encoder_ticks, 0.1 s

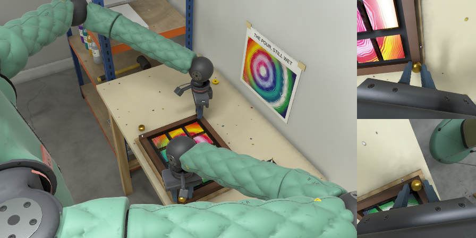R joints 88 29 -120 128 -113 68 -151, 490 -30 53, 0 -1 -100, -96 27 0, 38. L joints 75 50 -97 102 75 -74 -149, 748 261 47, 0 0 -100, 40 92 0, 23. Torso joints 780. Base. Camera 144 -590 1029, 37 61 -70, 85 -52 -1
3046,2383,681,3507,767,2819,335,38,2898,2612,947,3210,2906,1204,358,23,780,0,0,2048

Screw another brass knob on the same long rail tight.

3044,2382,680,3504,767,2818,334,0,2899,2612,947,3209,2908,1204,357,35,780,0,0,2048
